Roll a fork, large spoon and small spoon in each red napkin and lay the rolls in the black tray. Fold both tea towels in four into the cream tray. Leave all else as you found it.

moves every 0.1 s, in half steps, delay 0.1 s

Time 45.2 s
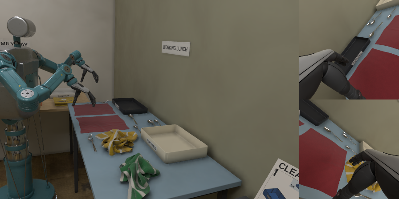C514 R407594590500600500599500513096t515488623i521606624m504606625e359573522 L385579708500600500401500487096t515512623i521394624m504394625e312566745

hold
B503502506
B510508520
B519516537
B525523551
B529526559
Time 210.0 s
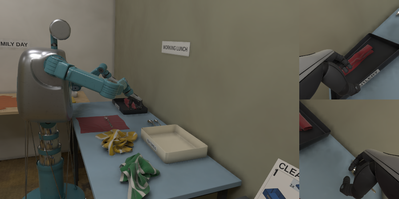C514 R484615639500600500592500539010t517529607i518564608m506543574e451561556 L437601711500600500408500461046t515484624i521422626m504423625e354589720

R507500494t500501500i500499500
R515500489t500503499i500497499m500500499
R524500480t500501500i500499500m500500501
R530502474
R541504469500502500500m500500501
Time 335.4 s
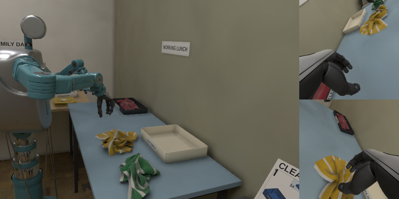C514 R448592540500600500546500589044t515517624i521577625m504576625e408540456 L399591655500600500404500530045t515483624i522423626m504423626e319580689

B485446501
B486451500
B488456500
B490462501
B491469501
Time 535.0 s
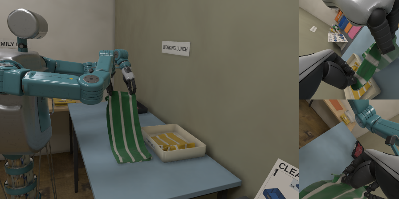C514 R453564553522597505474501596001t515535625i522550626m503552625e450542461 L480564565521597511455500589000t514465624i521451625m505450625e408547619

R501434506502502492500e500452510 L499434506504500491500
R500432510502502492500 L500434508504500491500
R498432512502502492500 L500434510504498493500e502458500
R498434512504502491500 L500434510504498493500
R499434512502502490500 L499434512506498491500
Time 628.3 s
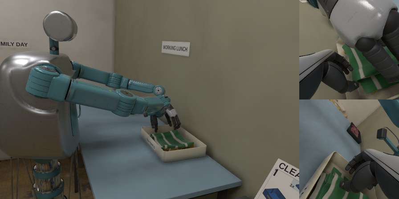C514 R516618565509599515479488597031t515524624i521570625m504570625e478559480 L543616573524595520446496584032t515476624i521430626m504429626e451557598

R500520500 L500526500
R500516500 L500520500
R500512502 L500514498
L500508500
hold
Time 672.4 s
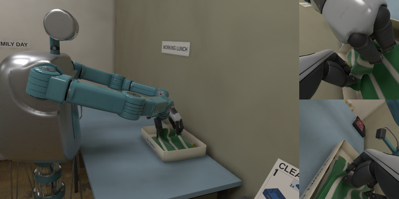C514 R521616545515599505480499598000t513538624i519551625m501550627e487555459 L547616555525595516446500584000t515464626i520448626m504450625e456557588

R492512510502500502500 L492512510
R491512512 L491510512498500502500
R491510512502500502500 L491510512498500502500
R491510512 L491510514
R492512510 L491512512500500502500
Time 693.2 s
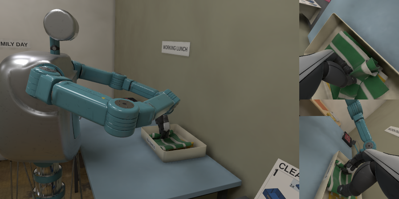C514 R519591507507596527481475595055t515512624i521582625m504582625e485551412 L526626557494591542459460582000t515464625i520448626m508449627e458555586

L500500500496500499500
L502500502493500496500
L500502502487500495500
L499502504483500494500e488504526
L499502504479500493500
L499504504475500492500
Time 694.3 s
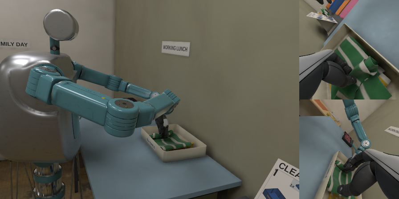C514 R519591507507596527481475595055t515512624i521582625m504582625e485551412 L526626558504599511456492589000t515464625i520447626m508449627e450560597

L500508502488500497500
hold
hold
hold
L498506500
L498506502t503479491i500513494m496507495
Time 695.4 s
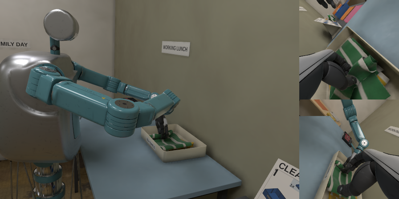C514 R519591507507596527481475595055t515512624i521582625m504582625e485551412 L526627558507600503456500590017t515469624i521437625m505437625e448563599

L499500504t500501500i501498500
Li500501500
Lt500497500i500499500
Lt500492499i499502500m500502500
Lt501487497i499506499m500503499
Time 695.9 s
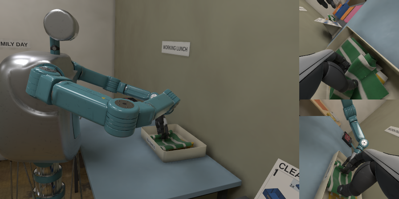C514 R519591507507596527481475595055t515512624i521582625m504582625e485551412 L525627559507600503456500590023t515471624i521433625m504434625e448563599

Lt501486496i500509498m500505498
Lt500506501i500499500m500499500
Lm500498501
Li500495502
hold
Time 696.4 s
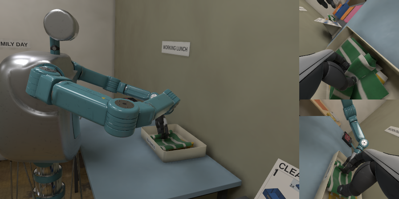C514 R519591507507596527481475595055t515512624i521582625m504582625e485551412 L525627559507600503456500590019t516469624i521435625m504435625e448563599

hold
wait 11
L500498500
L500496500498498500500
L500494498496498499500
L500494498496500499500
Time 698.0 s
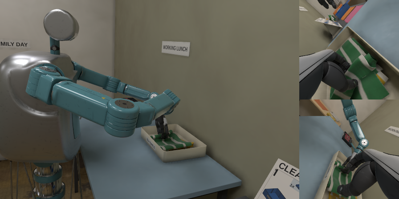C514 R519591507507596527481475595055t515512624i521582625m504582625e485551412 L525626559507600502455501589022t515471624i521434626m504435625e447563599

L501496496496500499500
L501498494494500499500
L502502492
L502506490
L501510494
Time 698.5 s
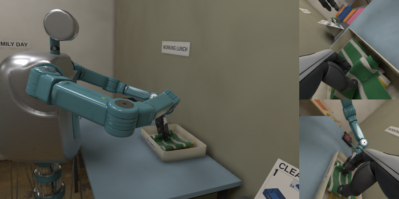C514 R519591507507596527481475595055t515512624i521582625m504582625e485551412 L526626557508600498455505589022t515471624i521434626m504435625e447564599

L500512498
L500510502
L500508502
hold
hold
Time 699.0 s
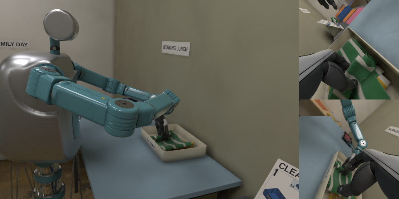C514 R519591507507596527481475595055t515512624i521582625m504582625e485551412 L526628557508600498455505589021t515471624i521434626m504435625e447565598

Lm500499501
hold
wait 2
L498504502t499503501i500499500m500498500
L497506505t499509501i500493500m501491500
L496506507t499514500i501489499m501487499
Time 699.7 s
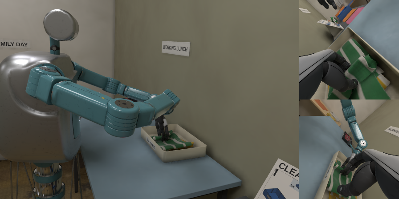C514 R519591507507596527481475595055t515512624i521582625m504582625e485551412 L526628557508600498455505589023t515472624i521434626m504434626e447565599

Lt500514500i501489499m501488499
L497504505t501512500i501491499m500492500
L496504507t501509500
L496504507t501501500i500497500m499496500
L498504508t501488499i499505500m499502500
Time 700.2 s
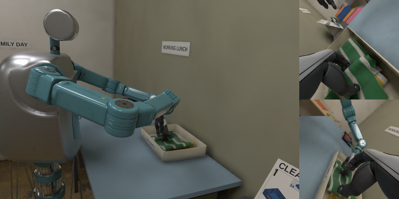C514 R519591507507596527481475595055t515512624i521582625m504582625e485551412 L525628559508600498455505589049t515484624i522421625m505420625e446565599

Lt502478497i499513499m500507499
Lt502472493i499518497m500511498
hold
Lt501492498i500506499m500505499
Lt500503503i500499502m500502501
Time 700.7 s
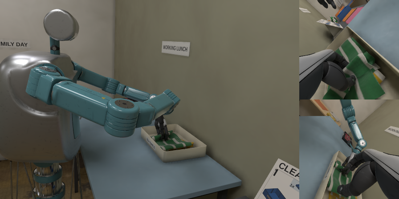C514 R519591507507596527481475595055t515512624i521582625m504582625e485551412 L525629560508600498455505589010t517458619i521437622m504429623e446565600

Lt499508504i500497502
Lt499507503
Lt499505502m500501501
Lt500504502
Lt500504501i500498501
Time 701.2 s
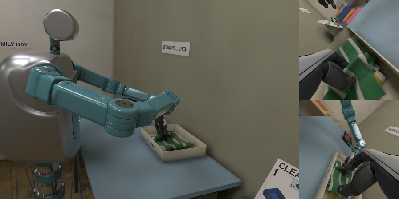C514 R519591507507596527481475595055t515512624i521582625m504582625e485551412 L525629559508600498455505589016t516464623i521435624m504431625e446565600

Lt500503501
hold
Lt500503501
hold
hold
hold
Li500499500
hold
hold
hold
hold
hold
hold
hold
hold
hold
hold
hold
Lt500503501
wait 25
L498502500498500498500
hold
L500502502496500499500
L500502502494500499500
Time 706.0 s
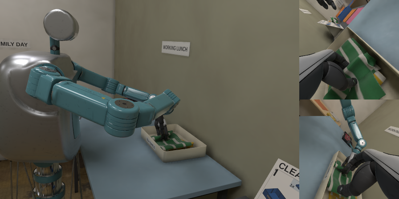C514 R519591507507596527481475595055t515512624i521582625m504582625e485551412 L525628559509600497455507589020t515467624i521433625m504432625e445566600

L500502502495500497500
L499502504493500496500
L499502504493500496500
L499502504493500496500
L499502504493500496500
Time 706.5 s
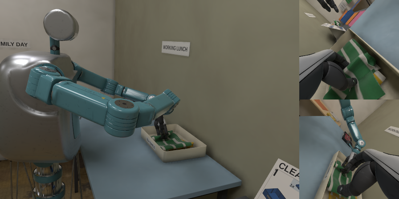C514 R519591507507596527481475595055t515512624i521582625m504582625e485551412 L525628559512599492456513589020t515467624i521433625m504432625e444567601

L499502504493500496500
L499502506492500498500
L496502507492500498500
L495502511
L495504515
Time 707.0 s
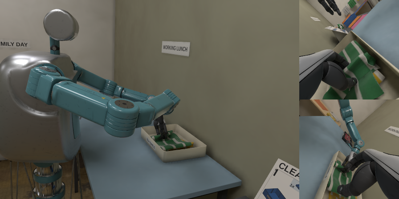C514 R519591507507596527481475595055t515512624i521582625m504582625e485551412 L524628560514598485456519588019t515467624i521433625m504432625e442569602

L495504513
L495502511
hold
hold
hold
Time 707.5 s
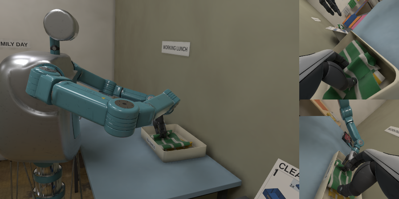C514 R519591507507596527481475595055t515512624i521582625m504582625e485551412 L523628563514598485456519588019t515466624i521433625m504431625e441569603

R503502507t500503500i500497500m500497500
R507504516498500498500t500505500i500495500m500495500
R511506525497500497500i500495500
R514508530495502495500t500504500i500495500m500495500
R517514536493502494500t500504500i500495500m500495500
R521518544492500492500t500504500i500495500m500495500
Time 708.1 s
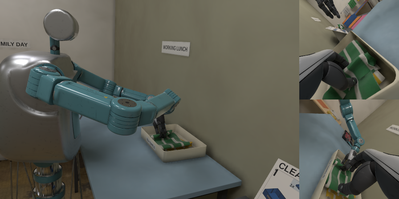C514 R521593512510596524481478596044t515517624i521575625m504576625e487551419 L523628563514598485456519588019t515466624i521433625m504431625e441569603

R520520547490500492500t500504500i500496500m500495500
R519522545490502490500t500504500i500496500m500495500
R517526543492502490500t500504500i500496500m500495500e511494552
R517530543492500490500t500504500i500496500m500495500
R517532543490500490500t500504500i500496500m500495500
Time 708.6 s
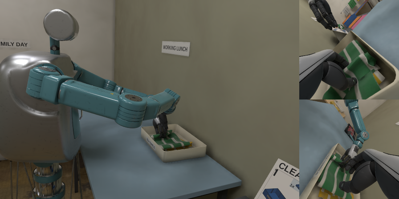C514 R527599524517597516481487597031t515523624i521569625m504568625e490550433 L523628563514598485456519588019t515466624i521433625m504432625e441569603

R514534540490500492500t500504500i500496500m500495500
R512536537493502494500t500504500i500496500m500495500
R511540533497502495500t500505500i500496500m500495500
R510544531498500498500t500505500i500496500m500495500
R508544528t500505500i500495500m500495500
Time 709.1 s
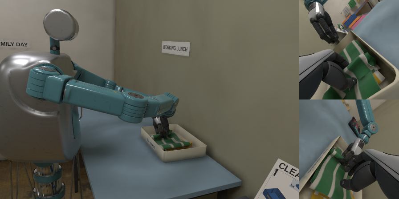C514 R530608533523597510481494598019t515528624i521563625m504561625e490553444 L523628563514598485456519588019t515466624i521433625m504431625e441569603

R507546526t500505500i500495500m500495500
R507546522t500505500i500495500m500495500
R506542518t500505500i500495500m500495500
R503536515t500505500i500495500m500495500
R502528511t500505500i500495500
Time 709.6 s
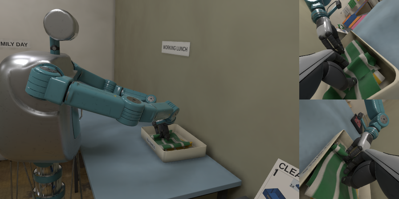C514 R532620539523597510480495598003t515536625i521555626m504553625e486560457 L523628563514598485456519588019t515466624i521433625m504431625e441569603

R501520506t500505500i500496500
R502510502
Rt500507498i500494498m500498499
Rt501516493i499488495m500495497
Rt502517493i499487495m500494497
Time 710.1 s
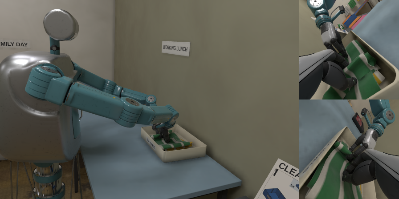C514 R532624540523597510480495598000t515541625i521552626m504550625e485562459 L523628563514598485456519588019t515466624i521433625m504431625e441569603

Rt501508497i499493497m500498499
R500502500t501501499i500498499m500500501
R500506500
R500510502
R500510502
R500510500t501507498i499495498m500497499
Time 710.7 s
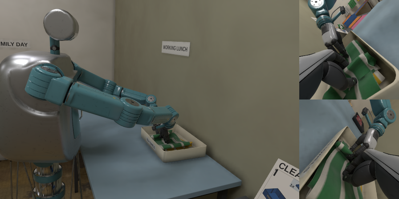C514 R532625540523597510480495598000t515541624i521551625m504549625e485562459 L523628563514598485456519588019t515466624i521433625m504432625e441569603

R500510498t502516494i499489495m500494497
R500508500t503525489i498483492m501492495
R502508500
R502510500
R500510500i498483492
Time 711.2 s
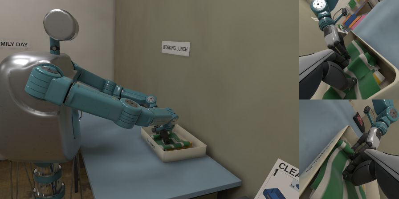C514 R532627540523597510480495598000t514545623i521550625m505547624e484563460 L523628563514598485456519588019t515466624i521433625m504431625e441569603

R500510502
R500512500
R500500500 L500500500
hold
hold
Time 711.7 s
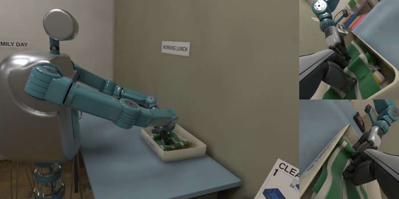C514 R532628540523597510480495598000t514544623i521550625m505547624e484564461 L523628563514598485456519588019t515467624i521433625m504432625e441569603

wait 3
R500504500
R500508500
R500508498
R501508494
R502508492
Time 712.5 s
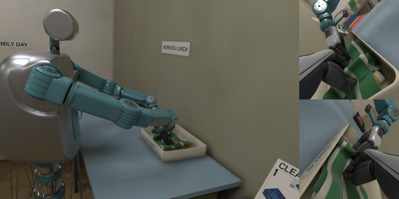C514 R532628540523597510480494598000t514544623i521550625m505547624e484564461 L523628563514598485456519588020t515467624i521433625m504432625e441569603

R505508489
R505508487
R505508485
R508508483
R508508483
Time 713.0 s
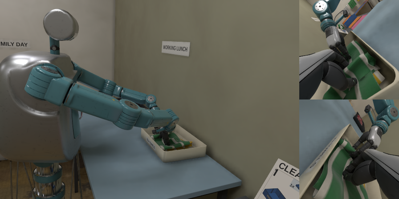C514 R533628539523597511480494598000t515545623i521551625m505548624e484564460 L523628563514598485456520588020t515467624i521433625m504432625e441569603

R507508485
R505508487
R505508489
hold
hold
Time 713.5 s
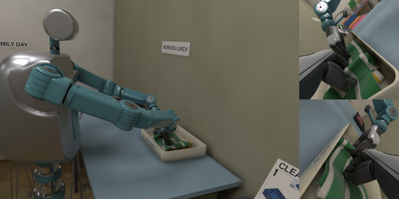C514 R534628537523597511480494598000t514546623i521551625m505548624e484565458 L523628563514598485456520588020t515467624i521433625m504432625e441569603

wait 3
L502490500
L502478498502500500500
L502470498507500504500
L503468497513500505500t500509500i500496500m500497500
L503468497521500507500t500512500i500492501m500494500
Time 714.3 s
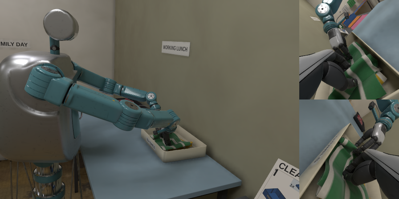C514 R534628537523597511480494598000t514546623i521551625m505548624e484565458 L523622563512599490456514589024t515471624i521432625m504431625e442566605

L503472497525500509500
L505480497523500509500t500506500
L504488499521500507500
L502494498515500505500
L500498498511500505500
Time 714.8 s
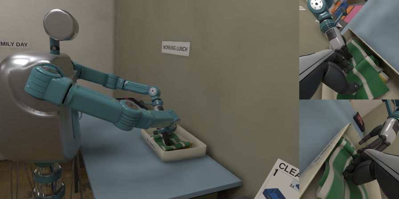C514 R534628537523597511480494598000t514546623i521551625m505548624e484564458 L524618563506599508455495589040t515481624i521425626m504426625e446559604

L500500500
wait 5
L502502500
hold
L502500498
hold
hold
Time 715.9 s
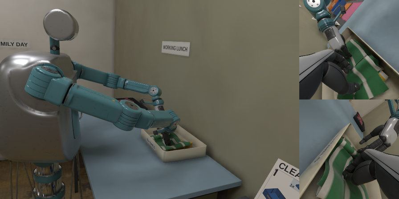C514 R534628537523597511480494598000t514546623i521551625m505548624e484564458 L524618563504599512456491589041t515481624i521425626m504426625e447558603

R504508493
R505508489
R505508487
R505508485
R506506483
R506506483
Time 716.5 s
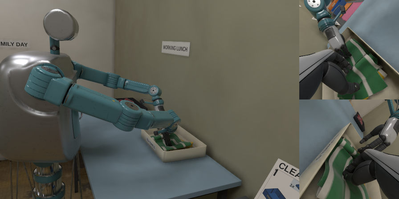C514 R534628535523597511480494598000t514546623i521551625m505548624e485565456 L524618563504599512456491589041t515481624i521425626m504426625e447558603

R505508487
R505508487
R507506487
R506506489
R504508491
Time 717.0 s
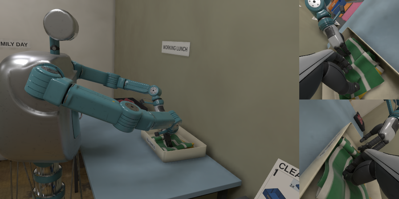C514 R535628532523597511480494598000t514546623i521551625m505548624e485565454 L524618563504599512456491589041t515481624i521425626m504426625e447558603

hold
hold
hold
L502502498498500500500
L503502497494500499500
L501500494491500496500
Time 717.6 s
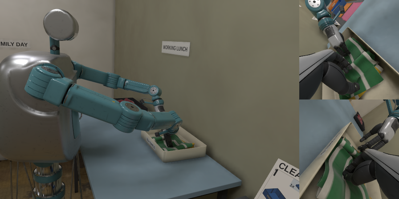C514 R536628532523597511480494598000t514546623i521551625m505548624e485565454 L524618563504599511455492589041t515481624i521425626m504426625e447558603

L502500492489500495500
L502502490485500495500
L505504487483500494500
L505504487481500494500
L503504486481500494500
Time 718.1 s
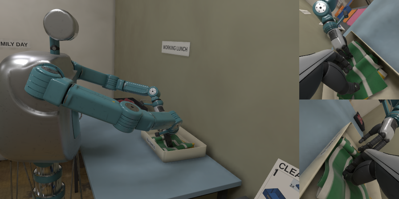C514 R536628532523597511480494598000t514546623i521551625m505548624e485565454 L525618560509600500455504589041t515481624i521425626m504426625e445561603

L503506486481500494500
L503508486481500494500
L504514482483500494500
L506520483485500495500
L505526487e501514488
